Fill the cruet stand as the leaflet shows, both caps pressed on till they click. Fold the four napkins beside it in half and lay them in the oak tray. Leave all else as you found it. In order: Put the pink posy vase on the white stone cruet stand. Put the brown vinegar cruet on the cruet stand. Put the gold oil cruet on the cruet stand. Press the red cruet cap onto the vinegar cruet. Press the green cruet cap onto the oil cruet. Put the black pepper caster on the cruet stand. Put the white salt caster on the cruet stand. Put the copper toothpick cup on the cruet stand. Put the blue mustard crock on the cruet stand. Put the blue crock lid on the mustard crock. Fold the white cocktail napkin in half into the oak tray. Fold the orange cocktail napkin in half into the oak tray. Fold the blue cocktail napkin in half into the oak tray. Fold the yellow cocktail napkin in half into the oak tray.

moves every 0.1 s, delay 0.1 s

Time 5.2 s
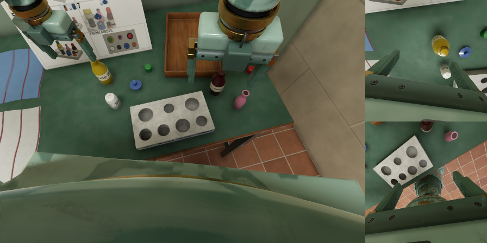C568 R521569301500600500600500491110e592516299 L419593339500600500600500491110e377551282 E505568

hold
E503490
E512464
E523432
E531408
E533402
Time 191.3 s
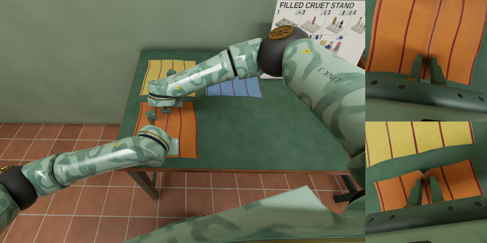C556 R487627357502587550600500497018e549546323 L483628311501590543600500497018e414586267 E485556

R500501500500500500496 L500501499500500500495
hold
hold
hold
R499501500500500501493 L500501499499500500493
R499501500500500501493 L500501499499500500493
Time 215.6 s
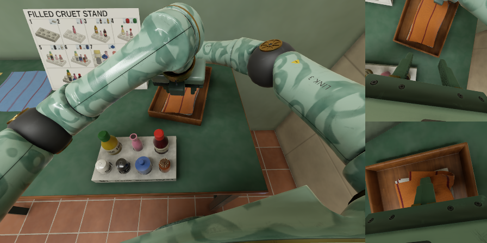C556 R512624403511586549597500478000e546552321 L498580332504591542600500491056e436563287 E485556

hold
hold
R500500500
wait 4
R501500499
hold
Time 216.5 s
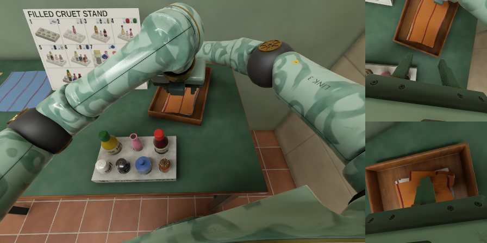C556 R512624403511586549597500478000e546552321 L498580332504591542600500491056e436563287 E485556

R500500500
hold
hold
hold
R501500499
R502500499
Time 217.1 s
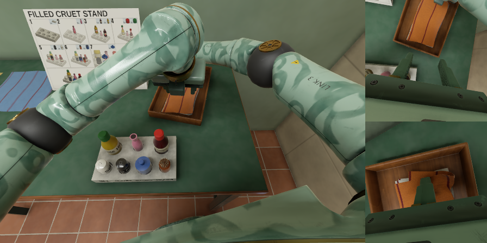C556 R512624403511586549597500478000e546552321 L498580332504591542600500491056e436563287 E485556

R503500499
R504500499
R505500499
R505500500
R504500500
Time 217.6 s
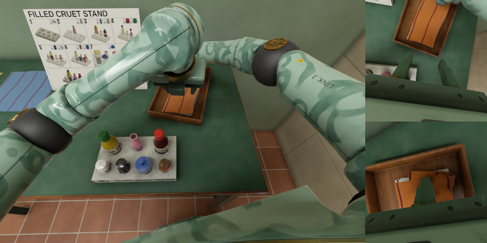C556 R514624403511586549597500478000e549551322 L498580332504591542600500491056e436563287 E485556

R502500499
hold
hold
R499500500
R498500500
R496500500
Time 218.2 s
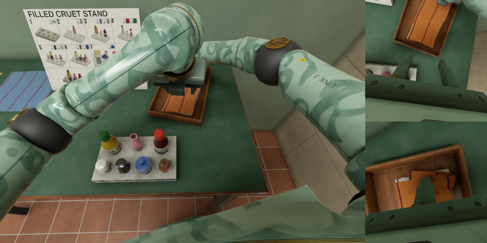C556 R514624403511586549597500478000e549551322 L498580332504591542600500491056e435563287 E485556

R494500500
R493500500
R493500500
R493500500
R494500501
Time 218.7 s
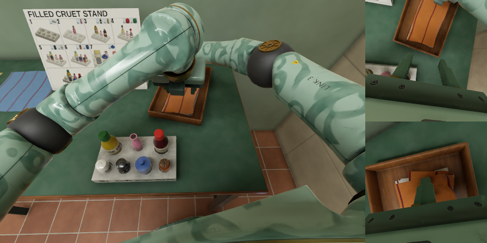C556 R511624403511586549597500478000e545552321 L498580332504591542600500491056e435563287 E485556

R493500500
R494500500
R495500500
R496500500
hold
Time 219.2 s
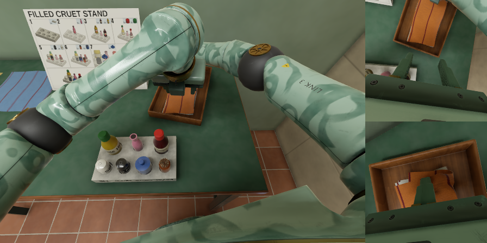C556 R508624403511586549597500478000e540553320 L498580332504591542600500491056e436563287 E485556

hold
hold
R500498500
R500495499
R500491499
R500488499500500500511
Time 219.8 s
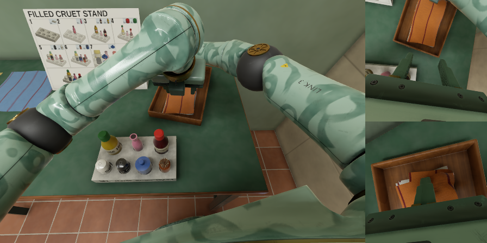C556 R507623403511586549598500478000e541553320 L499580331504591542600500491056e436563287 E485556

R501488497
R503490495500500500516
R507493492
R508495489500500500512
R508496488
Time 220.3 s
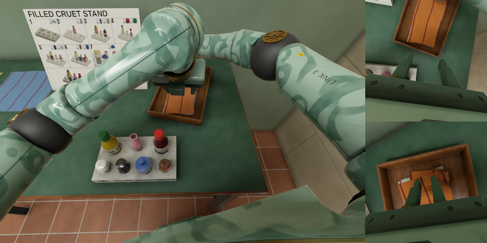C556 R509618401511586549597500478022e548547323 L498580332504591542600500491056e436563287 E485556

R509495489499500500510
R509496489
R508496489
R506497491
R504497494
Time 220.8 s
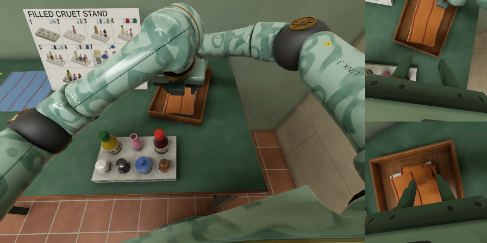C556 R514616394511587549598500478044e559542324 L498580332504591542600500491056e435563287 E485556

R502498497500500500500
hold
hold
hold
R500502499
R501504498
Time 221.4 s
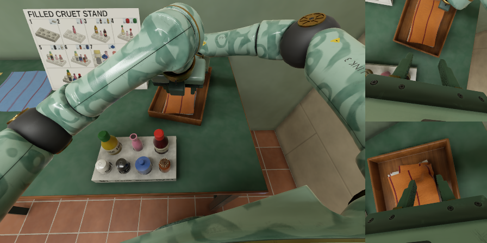C556 R515616393511587549597500478044e560542324 L498580332504591542600500491056e436563287 E485556

R502507498
R502510499
R502511499
R501510498
R501508498
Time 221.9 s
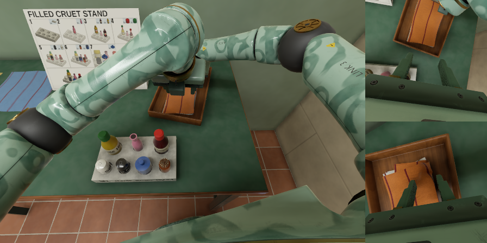C556 R516621393511587549597500478044e560545324 L498580332504591542600500491056e436563287 E485556

R501504499
R500502499
R500500499
hold
hold
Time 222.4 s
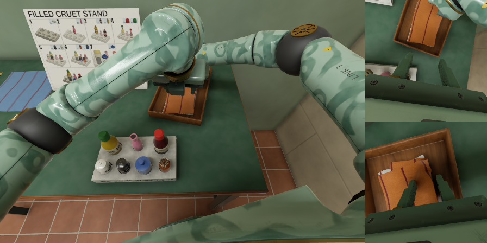C556 R516623392511587549597500478044e560546324 L498580332504591542600500491056e436563287 E485556

R501500499500500500494
R502500499500500500488
R503499499
R503499499500500500494
R502499499
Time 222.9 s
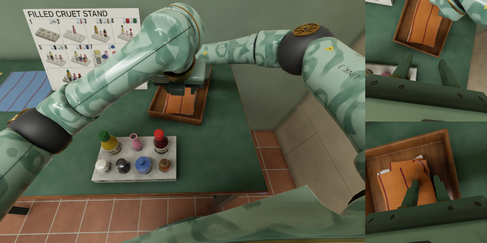C556 R517623392511587549597500478026e561545324 L498580332504591542600500491056e435563287 E485556

R502499499500500500494
hold
R502499499500500500490
R502499499500500500494
R501499500500500500495
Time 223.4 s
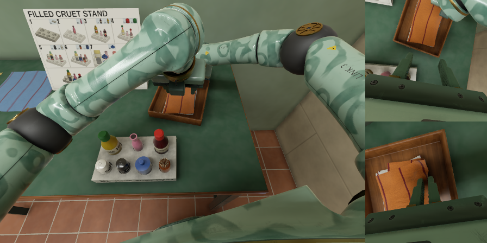C556 R518623392511587549597500478010e562545324 L498580332504591542600500491056e436563287 E485556

R501500500500500500494
R501500499500500500494
hold
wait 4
R501498500
R502497500
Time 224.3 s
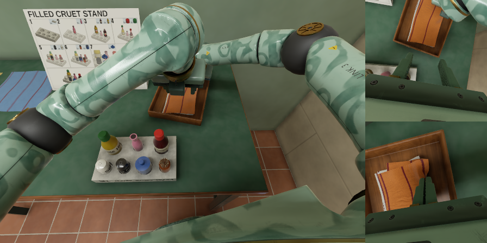C556 R518623392511587549597500478002e562545324 L498580332504591542600500491056e436563287 E485556

R502495500
R503494500
R504494500
R504496499
R504497499
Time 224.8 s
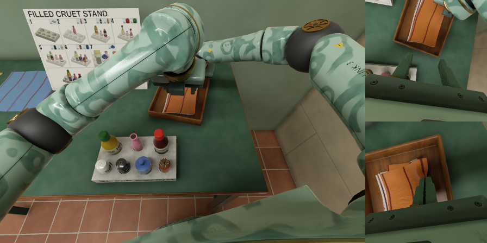C556 R520620392511587548597500478002e565543324 L498580332504591542600500491056e435563287 E485556

R505498499
R505498499
R503499499
hold
hold
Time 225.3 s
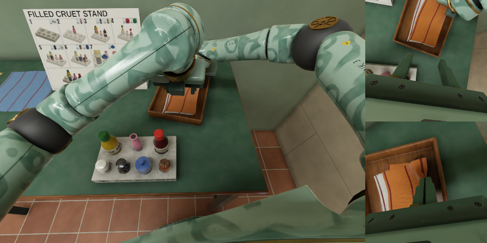C556 R522620392511587548597500478002e566543324 L498580332504591542600500491056e435563287 E485556

R500499500
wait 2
R500501499
R501502499
R501504499
R501506499
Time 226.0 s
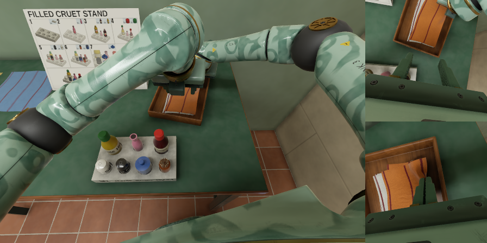C556 R522621392511587548597500478002e566543324 L498580332504591542600500491056e435563287 E485556

R501505499
R501503499
hold
R500500500
hold
hold
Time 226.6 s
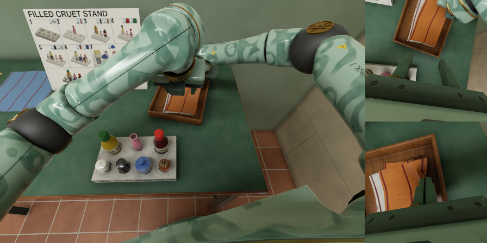C556 R523623392511587548597500478002e566544323 L498580332504591542600500491056e435563287 E485556

R500499499501500500510
R500499499501500500507
hold
R500500500500500500507
hold
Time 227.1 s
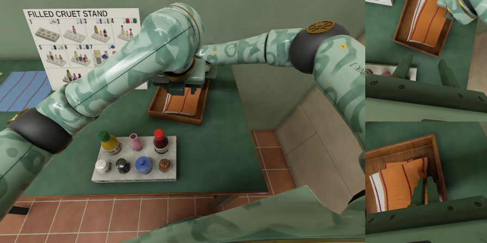C556 R523623392511586549597500478007e566544323 L498580332504591542600500491056e435563287 E485556

R500499499
hold
hold
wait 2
R501498500
R501497501
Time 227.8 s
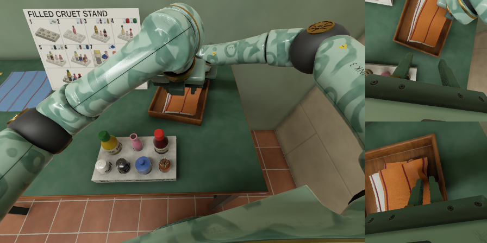C556 R523623392511586549597500478014e566544323 L498580332504591542600500491056e435563287 E485556

R502496502
R502494503
R503493503
R503492502
R503492502
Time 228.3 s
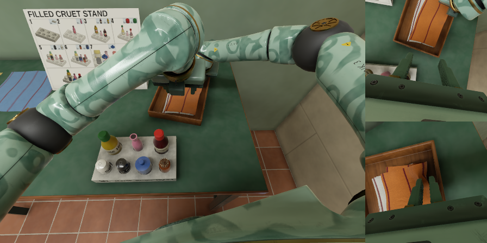C556 R524620393511586549597500478014e567543324 L498580332504591542600500491056e436563287 E485556

R504491502
R503490501
R500488500e504497500
R497485499
R494483498
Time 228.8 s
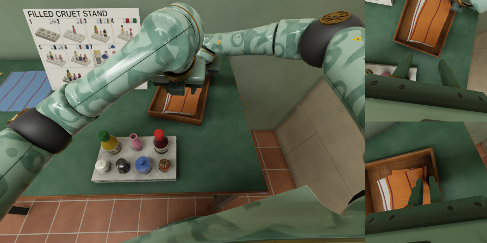C556 R525614394511586549597500478014e569541324 L498580331504591542600500491056e435563287 E485556

R492481497
R492482497
R494486498
R496490498
R498494499
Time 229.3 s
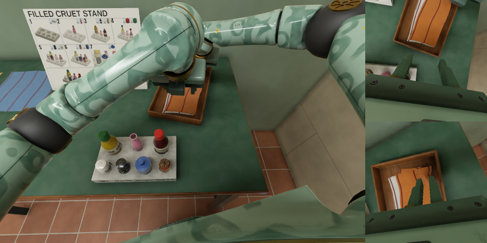C556 R521605392511586549597500478014e569535324 L499580331504591542600500491056e435563287 E485556

hold
hold
R496494497500499500511
R492487493500498500522
R488480487500497500500
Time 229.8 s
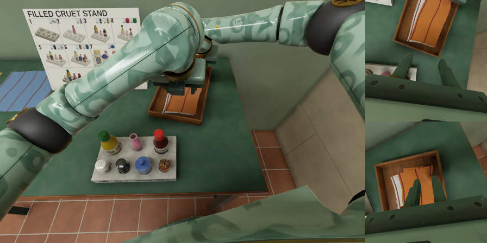C556 R519603391511586549598500479036e568534324 L498580331504591542600500491056e435563287 E485556

R485474484500496500510
R483471483500496500500
R482470483500495500510
R482471483500495500500
R483472483499496500500
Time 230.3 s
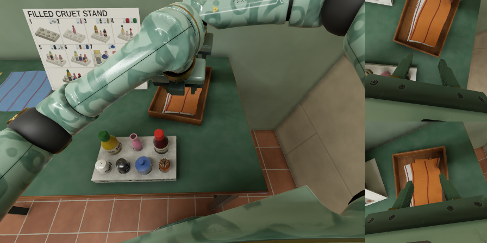C556 R511588383506586550599500487056e569524323 L499580331504591542600500491056e436563287 E485556

R487478486499497500500
R491485491500498500500
R496493495500499500500
hold
R500499500
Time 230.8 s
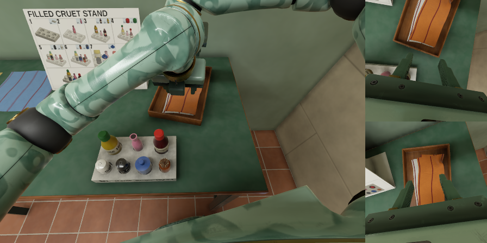C556 R505580377504587550600500491056e567518322 L499580331504591542600500491056e435563287 E485556

hold
hold
B501503500
B503509501
B505515502
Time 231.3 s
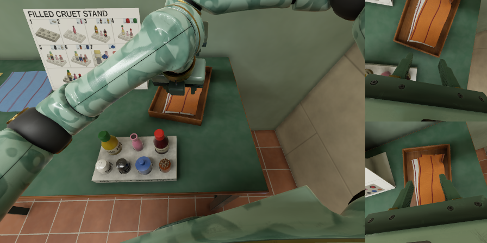C556 R505580377504587550600500491056e567518322 L498580331503591542600500491056e435563287 E485556

B507521502
B509527503
B511533503
B513538504
B514543505
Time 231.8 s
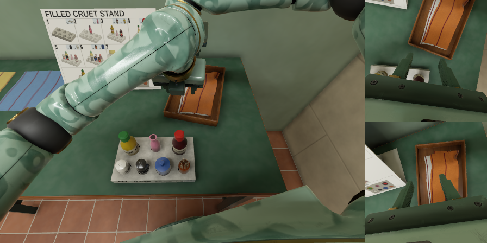C556 R505580377504587550600500491056e569518322 L498580331503591542600500491056e437563287 E485556

B516547505
B518552505
B518555506
B519559506
B521562506
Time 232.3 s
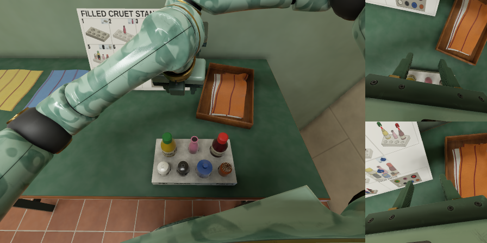C556 R505580377504587550600500491056e567518322 L498580331504591542600500491056e435563287 E485556

B521564507
B521566507
B522567507
B523567507
B523568507
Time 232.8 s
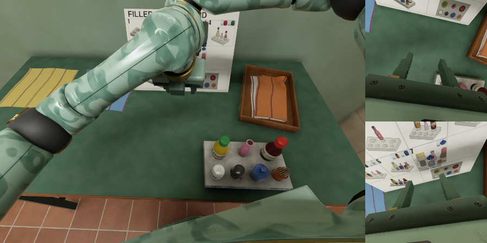C556 R505580378504587550600500491056e572518322 L499580331504591542600500491056e440563287 E485556

B522567507
B521565507
B521564507
B521562506
B520559506
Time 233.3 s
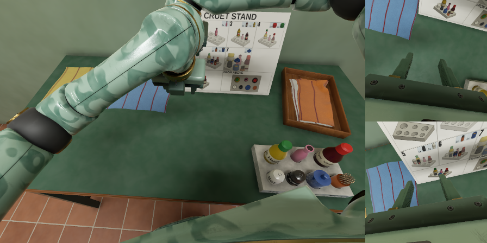C556 R505580377504587550600500491056e567518322 L499580331504591542600500491056e436563287 E485556

B518555506
B517551505
B516548505
B514543505
B513538504
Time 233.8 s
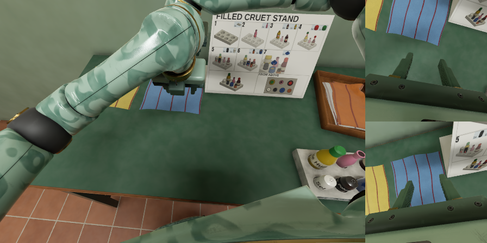C556 R505580377504587550600500491056e570518322 L499580331504591542600500491056e439563287 E485556

B511532503
B509527503
B507521502
B505515502
B503509501
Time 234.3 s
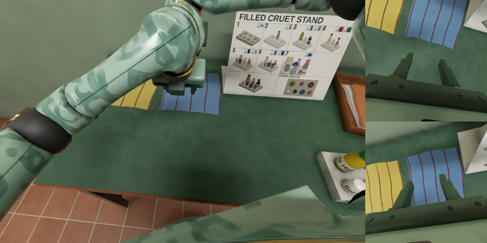C556 R505580377504587550600500491056e569518322 L499580331504591542600500491056e437563287 E485556

hold
hold
hold
hold
hold
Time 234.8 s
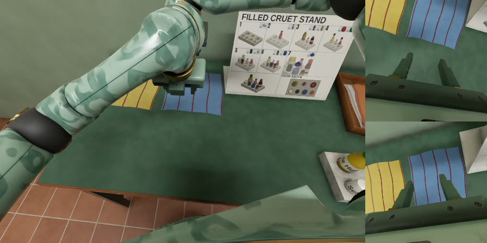C556 R505580377504587550600500491056e567518322 L499580331504591542600500491056e435563287 E485556

hold
hold
R502505504500500500497 L502505504500500500497
R505511510500500500495 L504512510500500500496
R509519517 L508520517
R511524523500501500500 L511525523500501500500
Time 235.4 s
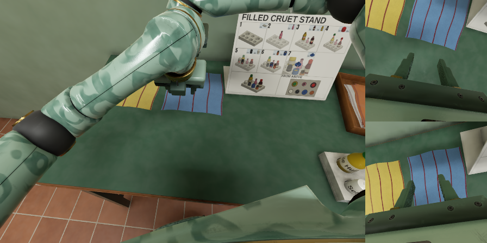C556 R506582380504587550600500491051e567520323 L499583334504591542600500491052e437565287 E485556

R512527525 L511527525
R511527524500500500496 L510528525501501500496
R511527524501500500500 L511528525
R512526525501501500500 L511528525
R511526523 L511527524
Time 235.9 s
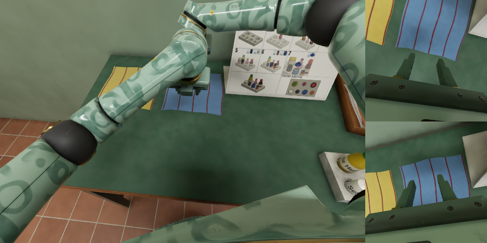C556 R513597393505587549600500490047e565531324 L505598347504591541600500490048e447569285 E485556

R509525520 L510526521501501500500
R506522515 L507523515
R504520509 L504520509
R502519506 L502519506
R502519504 L502519505
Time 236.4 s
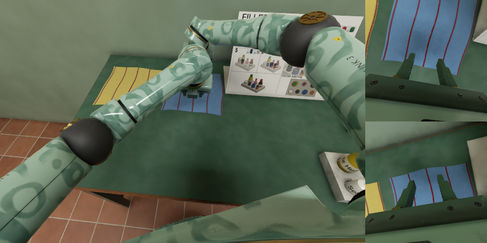C556 R517611403505587550599500489047e559542324 L509612357504591542599501490048e455568284 E485556

R501519503 L502519504
R502517504 L502517503
R501513503 L502513503
R501508501 L501509502
R500504500
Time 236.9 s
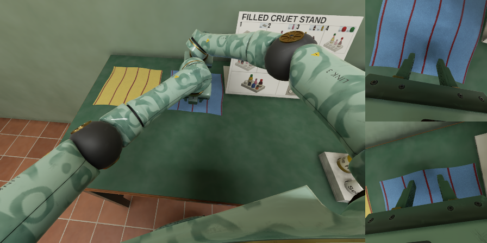C556 R518621406505587550599500489047e554549323 L510622360504591542599500490048e460568283 E485556

hold
hold
hold
R500501500 L500501500
R500503500 L500503500
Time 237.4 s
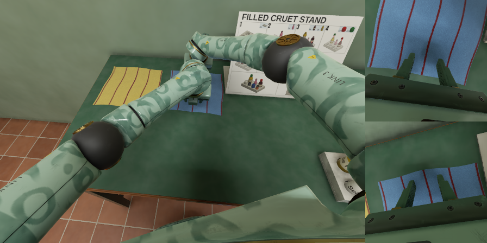C556 R518622406505586550599500489047e554550323 L510623360504591542599500490048e460568283 E485556

R500505499 L500505499
R501506499 L500507499
R500507499 L500507499
R500506500 L500506499
R500505500 L500505500
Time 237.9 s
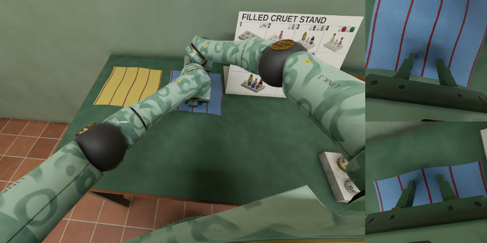C556 R518625406505586550599500489047e552552322 L510626360504591542599500490048e461569282 E485556

R500504499 L500504500
hold
R500502499499500500497 L500501499500500500497
R500502499499500500490 L500501499500500500508
R500502499500500499505 L500501500499500500490
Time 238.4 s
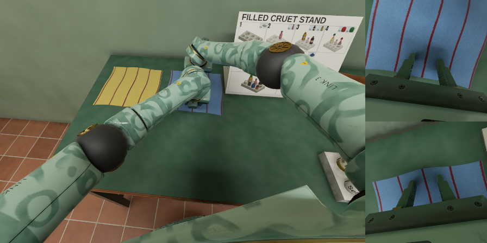C556 R518626406505586550599501489038e552553322 L511628360504590542599500490045e462569282 E485556

R501502499500500499509
L500501500500500500500
L499501499500500500509
hold
hold
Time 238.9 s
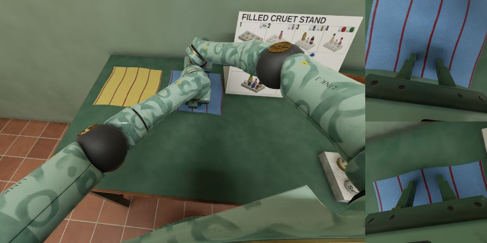C556 R518626407505586550599500489047e552553322 L511628360504591542599500489046e462569282 E485556

L499501500
hold
R500502499499500500493 L499501500500500500494
hold
L499501500500500500490
hold
L500501500500500500509
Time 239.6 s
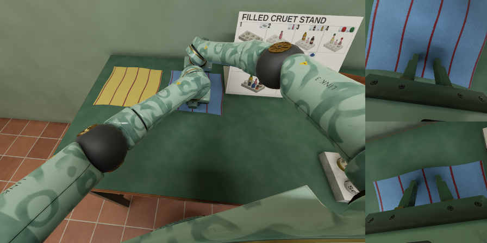C556 R518626406505587550599501489040e551553322 L510628360504590542599500489033e462569282 E485556

hold
hold
R501502499500500499503
R501502499500500499495 L499501500499500500493
hold
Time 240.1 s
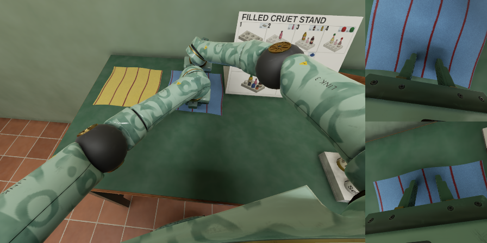C556 R518626407505586550599500489042e551553322 L511628360504590542599500489041e462569282 E485556

L500501500500500500500
hold
hold
R501502499499500500495 L500501500500500500496
hold
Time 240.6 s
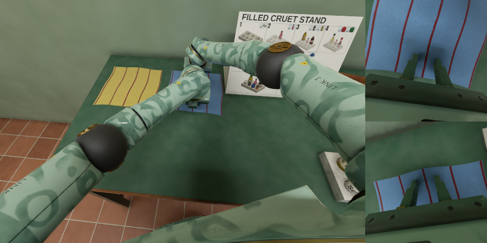C556 R518626406505586550599500489035e552553322 L510628360504591542599500489035e462569282 E485556

hold
R502502500500500499494 L500501500500500500493
hold
hold
R502502499500501500495 L500501500500500500496
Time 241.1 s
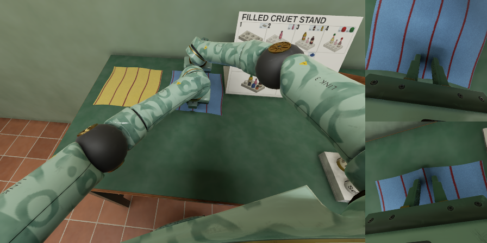C556 R518626406505586550599500490025e551553322 L511628361504590542599500489024e462569282 E485556

hold
hold
R501502500499500499500
hold
hold
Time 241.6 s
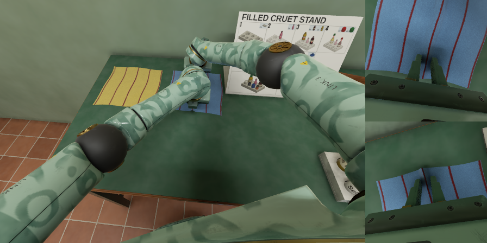C556 R518626406505586550599500489021e551553322 L511628361504590542599500489021e462569282 E485556

R502502499500500500495 L500501499499500500494
hold
L500501500500500500500
R501501500
hold
